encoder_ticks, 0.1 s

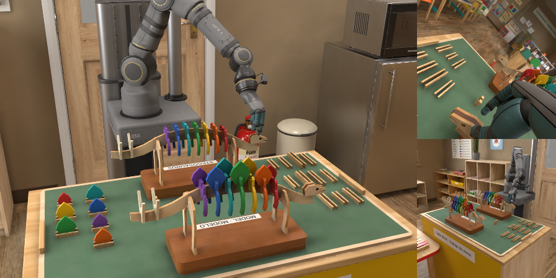R joints -59 18 -14 113 -48 32 87, 425 278 158, 2 0 -100, 100 -3 2, 11, tips 12 23 104, 13 57 105, 5 36 60. Torso joints 498. Base. Camera 1560 -263 653, -87 30 -39, 32 95 0
1377,2251,1889,3333,1498,2411,3033,11,12,23,104,13,57,105,5,36,60,498,0,0,2048

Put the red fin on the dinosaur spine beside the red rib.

1420,2205,1889,3340,1534,2413,2947,5,13,26,104,13,54,105,5,36,61,498,0,0,2048
